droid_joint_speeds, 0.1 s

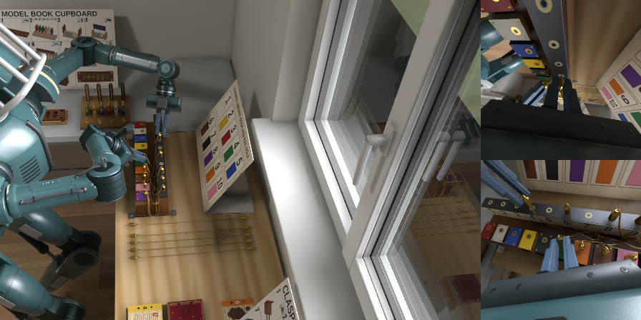R joints 94 -14 -108 101 -137 69 -82, 367 215 99, 58 40 -71, 56 -83 -1, 10. L joints 56 73 -57 93 120 -84 -82, 420 320 122, -7 -63 -77, 99 -12 1, 10. Torso joints 295. Base. Camera 601 -1062 1349, 5 72 -69, 100 1 8

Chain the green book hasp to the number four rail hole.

[-0.06, -0.01, -0.07, -0.04, -0.07, -0.04, 0.03, 1.00, -0.09, -0.02, -0.02, -0.04, -0.01, 0.08, -0.09, 1.00, -0.001, 0.000, 0.000, 0.00]
